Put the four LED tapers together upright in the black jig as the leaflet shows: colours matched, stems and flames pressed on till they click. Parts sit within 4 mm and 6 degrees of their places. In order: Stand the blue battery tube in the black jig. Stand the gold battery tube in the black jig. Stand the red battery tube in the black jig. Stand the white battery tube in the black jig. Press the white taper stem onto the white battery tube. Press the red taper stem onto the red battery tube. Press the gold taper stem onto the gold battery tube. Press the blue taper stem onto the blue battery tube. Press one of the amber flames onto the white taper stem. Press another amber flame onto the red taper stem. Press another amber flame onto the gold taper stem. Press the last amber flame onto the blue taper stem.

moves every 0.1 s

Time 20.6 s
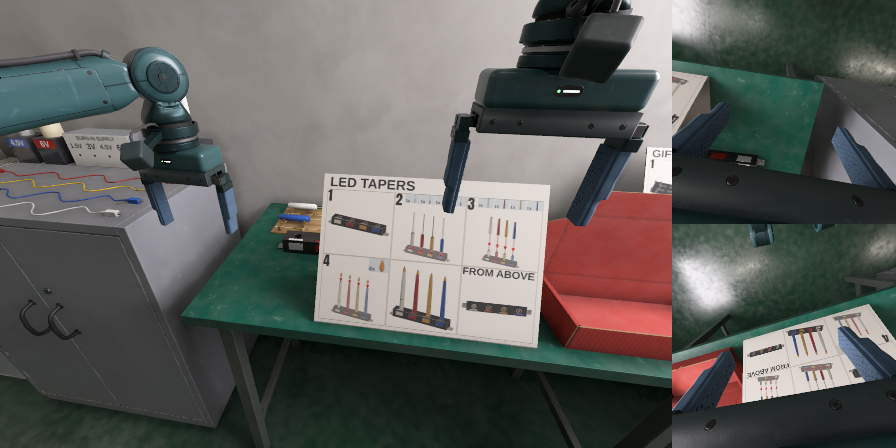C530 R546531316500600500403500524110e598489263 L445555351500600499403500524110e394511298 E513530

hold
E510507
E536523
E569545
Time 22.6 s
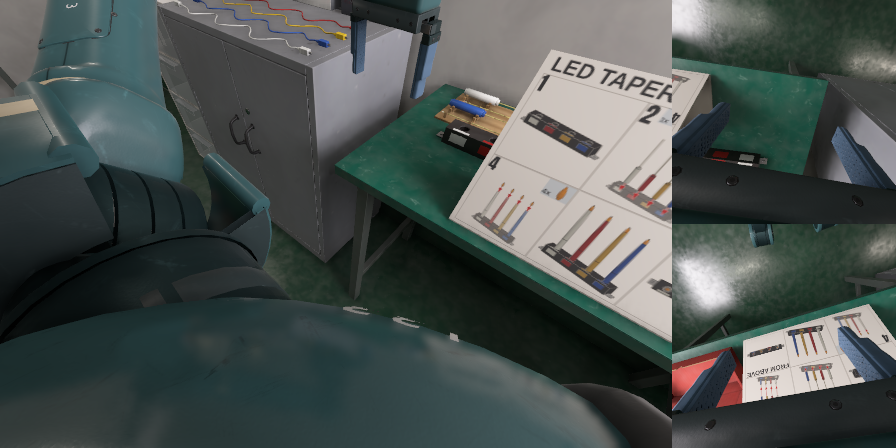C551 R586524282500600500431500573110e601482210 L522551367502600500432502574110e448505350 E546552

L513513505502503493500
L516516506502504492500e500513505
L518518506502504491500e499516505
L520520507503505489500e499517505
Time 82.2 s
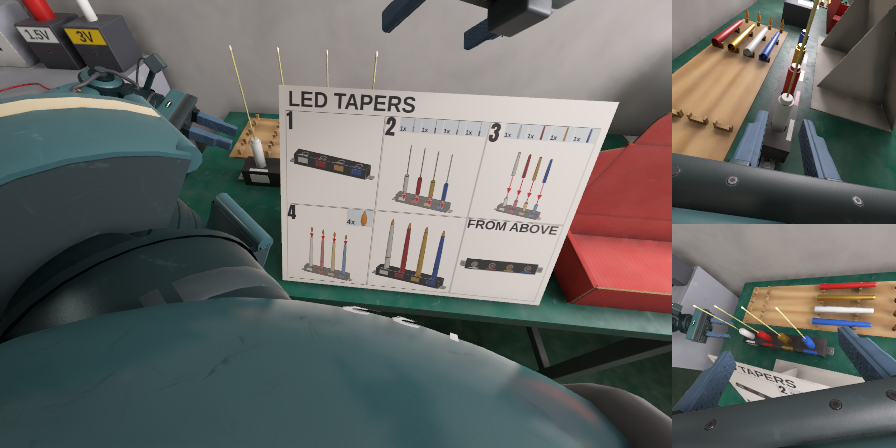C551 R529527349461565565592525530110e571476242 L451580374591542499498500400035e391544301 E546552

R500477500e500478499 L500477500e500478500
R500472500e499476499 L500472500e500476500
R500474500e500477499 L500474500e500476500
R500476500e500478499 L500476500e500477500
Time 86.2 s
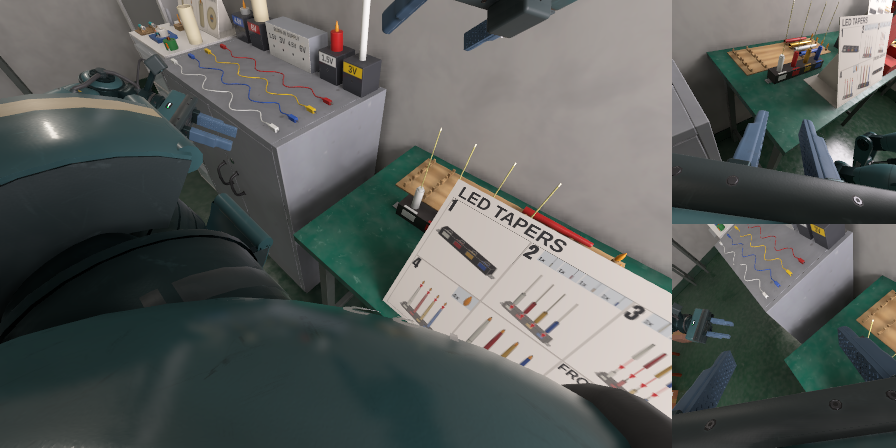C551 R529527349461565565592525530110e571476240 L451580374591542499499500400035e393544305 E546552

B500487588
B501486588
B501486587
B500487586
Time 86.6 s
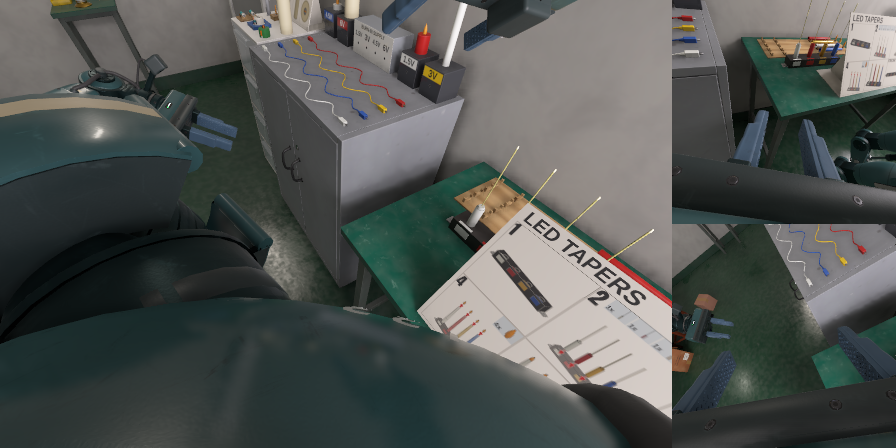C551 R529527349461565565592525530110e571476242 L451580374591542499499500400035e391544301 E546552

B500487585
B500487584
B501488581
B501488578
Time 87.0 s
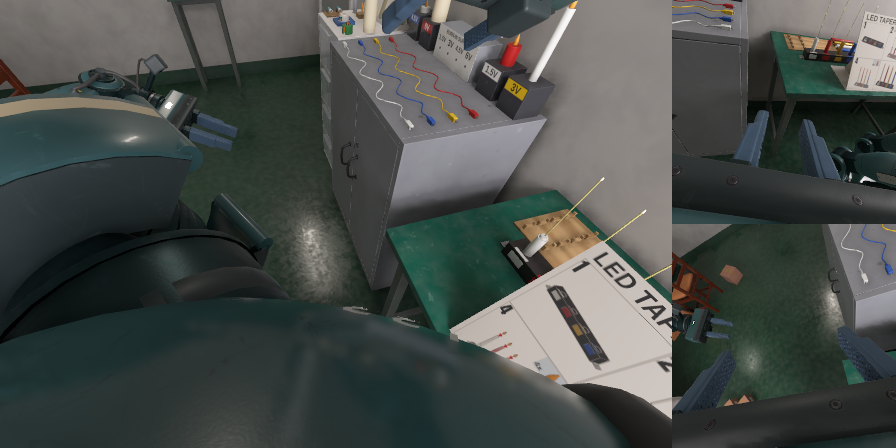C551 R529527349461565565592525530110e571476240 L451580374591542499499500400035e392544304 E546552

B500489574
B500489570
B500490566
B500491561
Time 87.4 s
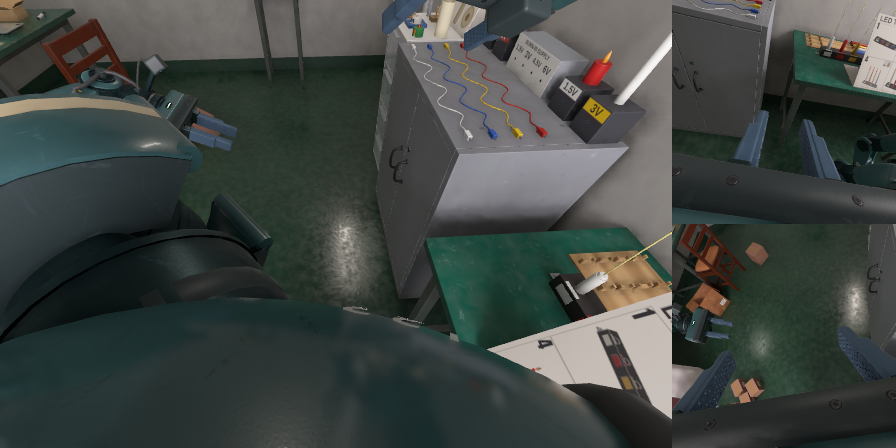C551 R529527349461565565592525530110e571476240 L451580374591542499499500400035e392544304 E546552

B500492556
B500492551
B500493545
B500494538
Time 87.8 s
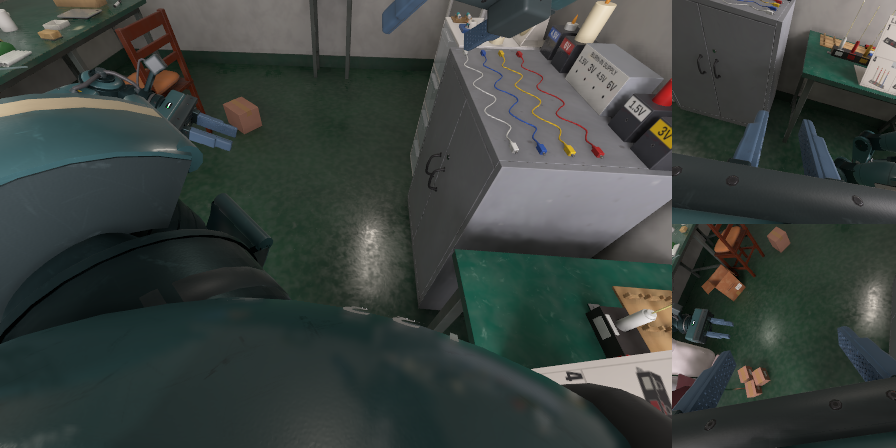C551 R529527349461565565592525530110e571476241 L451580374591542499499500400035e391544303 E546552

B500495532
B500496526
B500497519
B500498512
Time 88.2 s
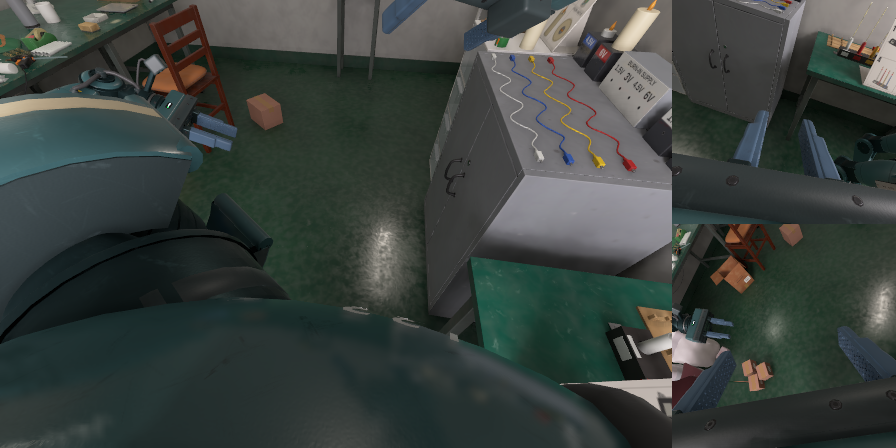C551 R529527349461565565592525530110e571476241 L451580374591542499499500400035e391544302 E546552

hold
hold
hold
E495499
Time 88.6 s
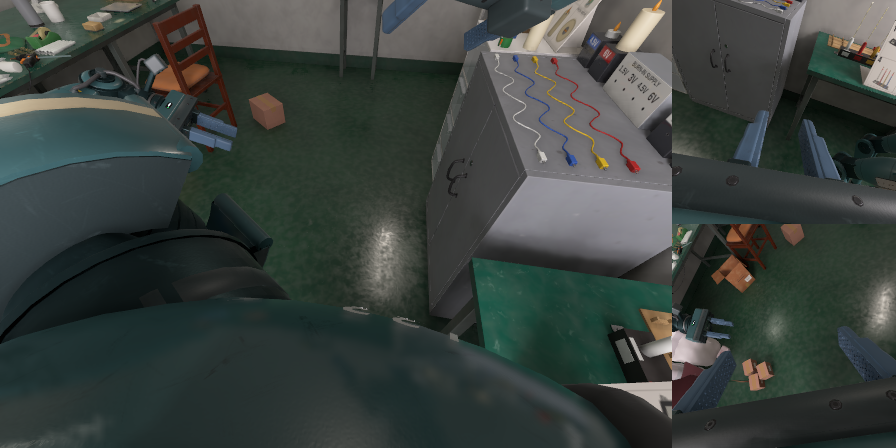C551 R529527349461565565592525530110e571476242 L451580374591542499499500400035e391544301 E546552

E477496
E450490
E417483
E387477
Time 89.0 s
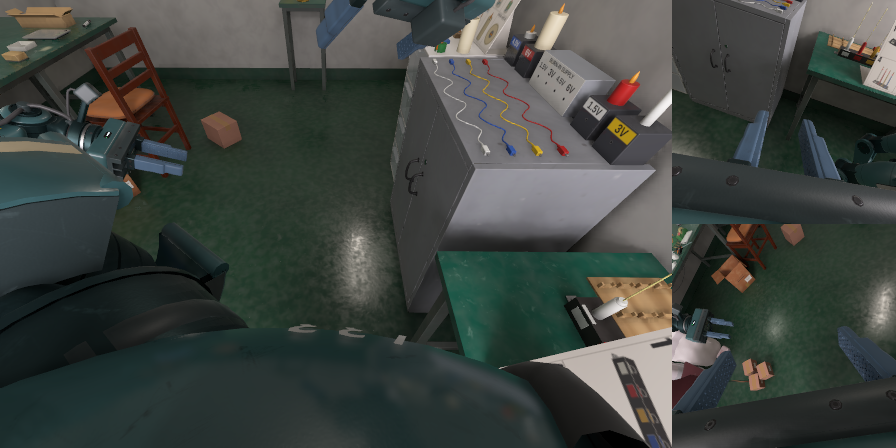C549 R503528352447565555583525550110e568477256 L422581359589542518521500402035e379545275 E533549

E363472
E346469
E338467
E340468
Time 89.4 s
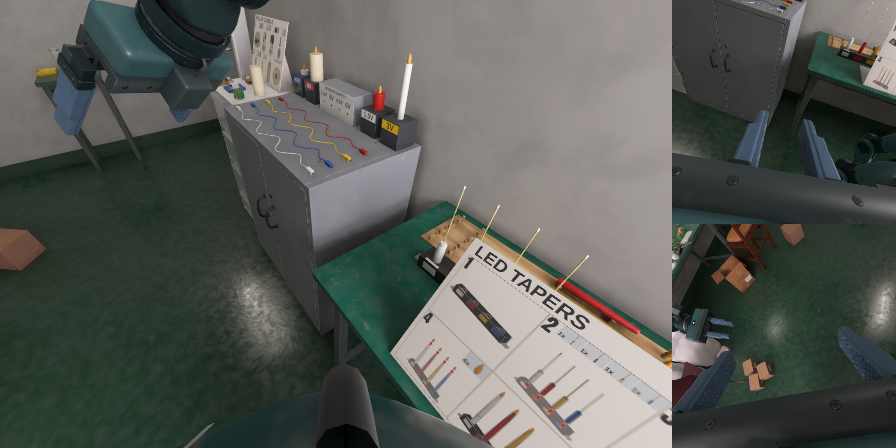C541 R433530328425565513537525589110e542479290 L363583285560542568575500434035e379547192 E496542

E351470
E371474
E399479
E432486
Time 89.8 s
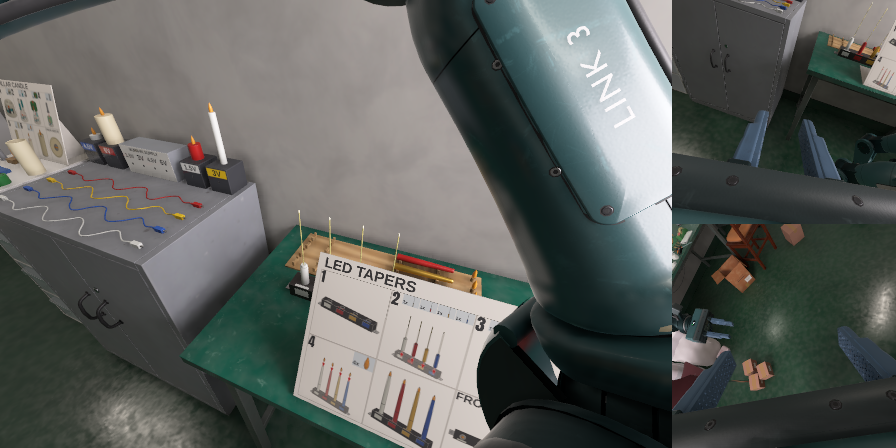C535 R393532279429565473486525596110e506481302 L355585206517542589598500481035e416549134 E466535

hold
hold
hold
hold
hold
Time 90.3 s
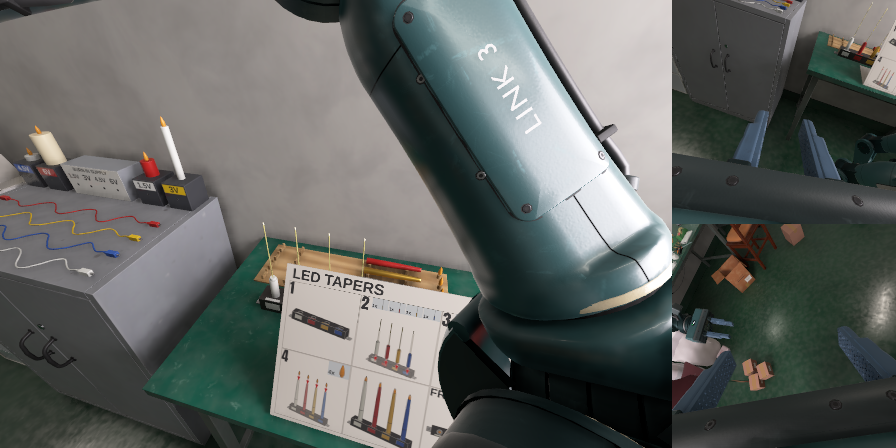C534 R390532269431565467478525594110e500481302 L358585194509542590599500490035e425549127 E461534

hold
hold
R504502504500500500460 L502500505500500500540
R510505510500500500460 L505500512500500500540
R518508518500500500460 L511500524500501500540
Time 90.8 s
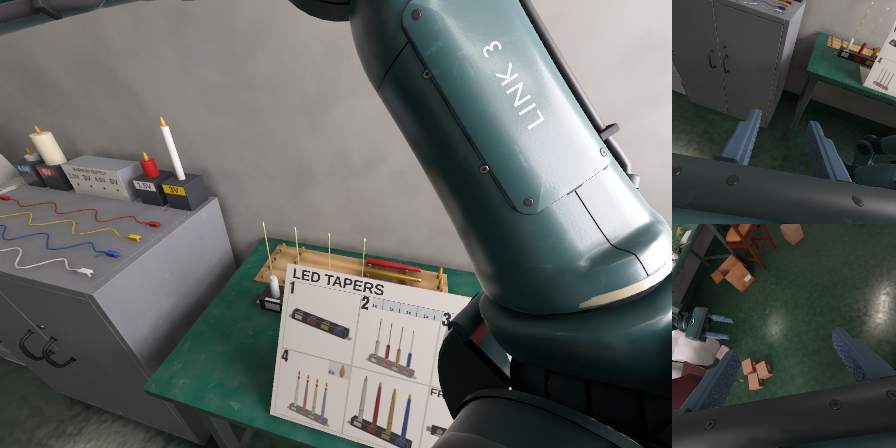C534 R392533272431565467478525594094e502481304 L359585197509542590599500490053e425549127 E461534

R524511523500500500460 L515500534499502500540
R531514530500500500460 L519500543499504500540
R535515534500500500460 L521500549500507500540
R538515537500499500462 L523500552501509500535e481501508
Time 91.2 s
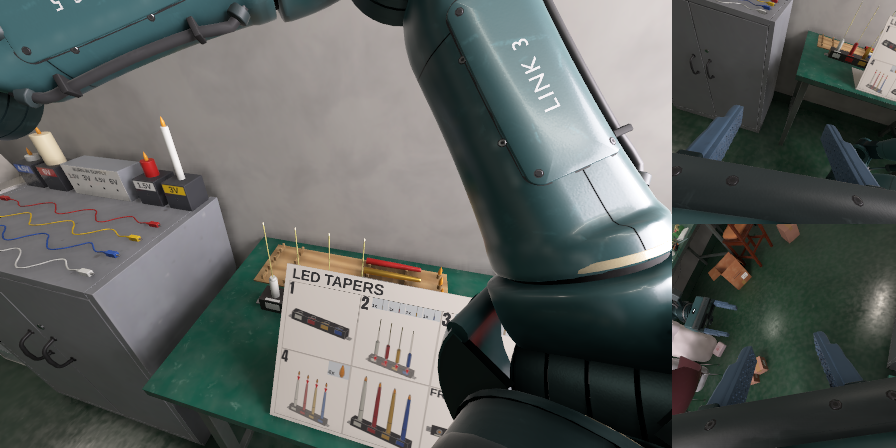C534 R404538283431565467478525594063e513481314 L367585213515543589599499484085e423548128 E461534

R538515537499499501500 L523499552502511500500
R538515537 L524499551503513500500
R538514537499499500500 L524499551503514500500
R538512536499498500500 L524500551504514500500
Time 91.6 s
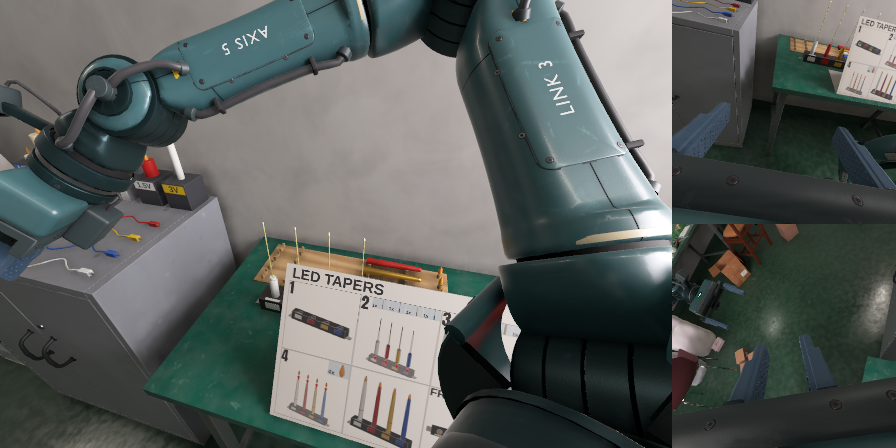C534 R422545300431563465476526594034e530487327 L378585237533539586593500464110e411547134 E461534

R538512537499498501500e542519522 L525499551505514500500
R539511537e543521518 L525499550506514499500
R539510536499498501500e544524516 L525499549506513498500
R539510536499498501500 L525500549507513497500
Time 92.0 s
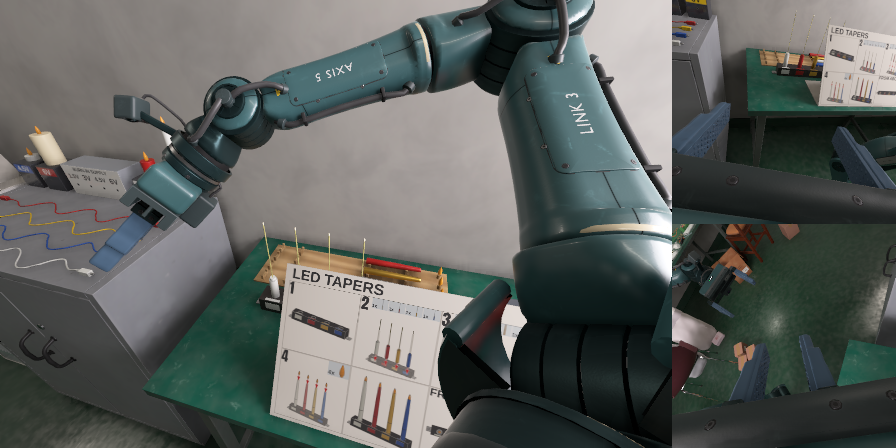C534 R437549313431562463474527593034e548497336 L388585255549532581585502448110e394543148 E461534

R540509536498497501500 L526500550508513496500e462485553
R540508536498497501500e524519503 L526500550508513495500e466493557
R541507536498497501500e539534505 L526499549509513494500e472500559
R541505534499497501500e538537504 L527499548510513492500
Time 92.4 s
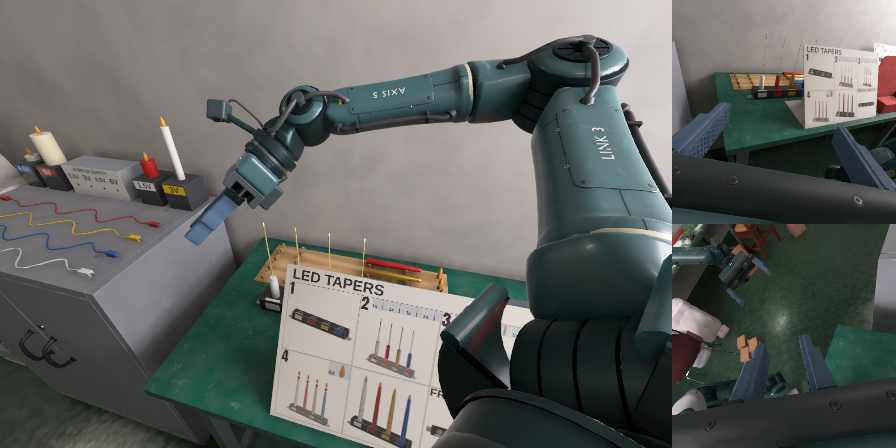C534 R456553330431559458469529591034e565509338 L400585278568516572572503431110e380539172 E461534

R543508536499498501500 L526499549510512492500
R542506533499499501500 L525498550509512492500
R543508533499502500500 L524498549508511491500
R543510533500508500500 L523498550506508492500e501517560
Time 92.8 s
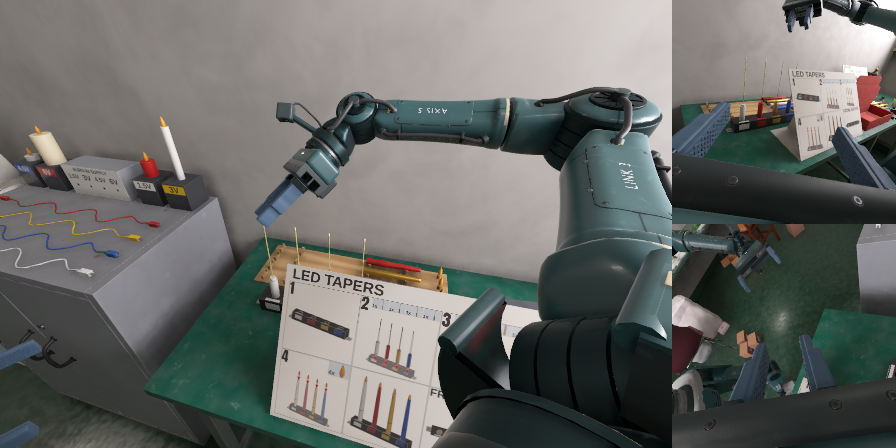C534 R475556344430557457470530590034e580521336 L411584299580498560560504420110e375546198 E461534

R541512531500515500500e538532482 L523500549504505494500e505514555
R536512527501521500500 L520500545503502497500e508512546
R532513524501525499500 L517500539502500498500e509511536
R527513521502527498500 L511499528
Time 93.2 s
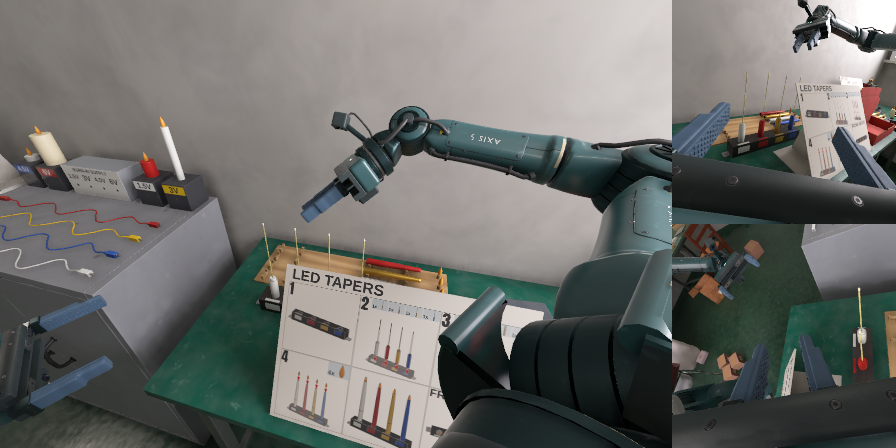C534 R490562355421558482500529596034e595534326 L419584317582492557558504418110e378551218 E461534

R525515519501529496500 L507500517
R522515517501529495500 L503500508
R521516516501528495500
R520516515500528494500
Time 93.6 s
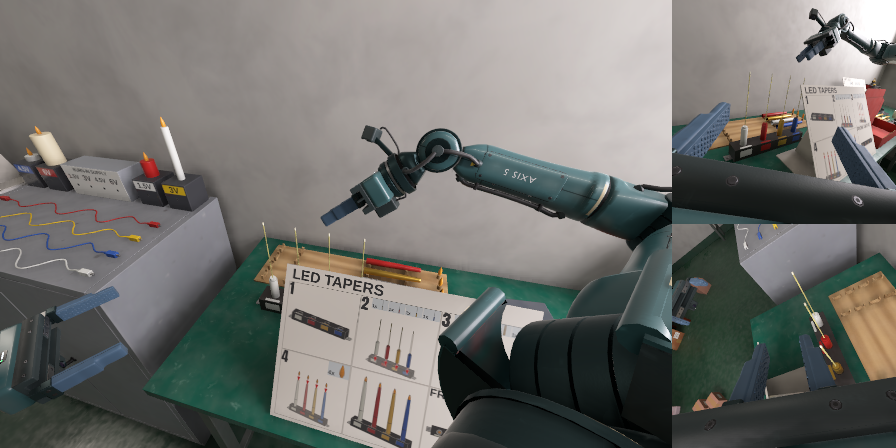C534 R498567361423563512535526590034e604544316 L421584320581492558558504419110e380552222 E461534

R520516515499528493500
R519516514498527493500
R518516513497527493500
R516515512496527493500
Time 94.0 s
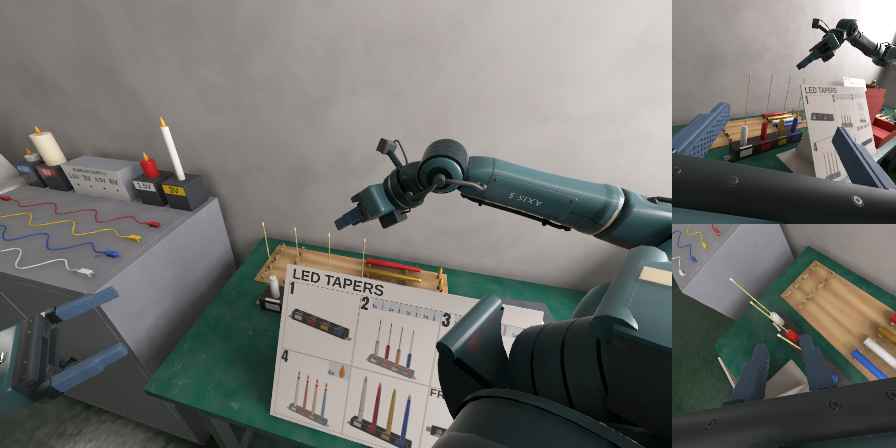C534 R507575367442571540573523565034e606546313 L420584320581492558558504419110e379552222 E461534

R515514512495526493500
R515514511493525493500
R514514510492525493500
R512513510491525493500
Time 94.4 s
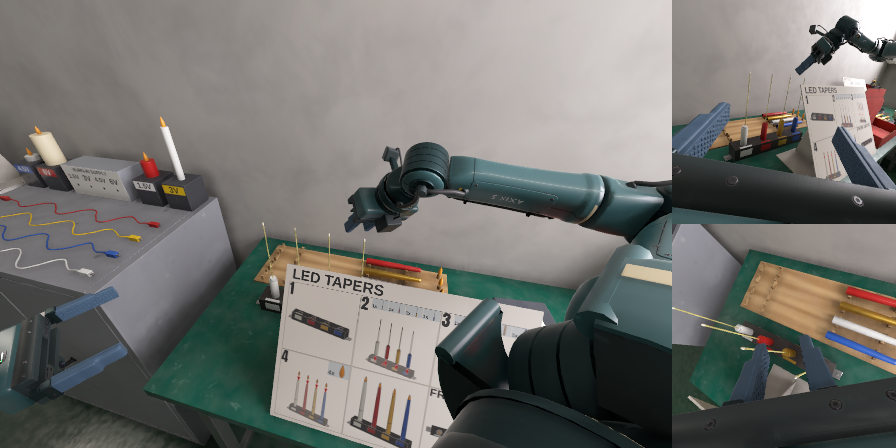C534 R513581372467580549593519532034e603542318 L420584320581492558558504419110e379552222 E461534

R511512509490525494500
R511512509490524495500
R510511508490524496500
R509510508489524497500
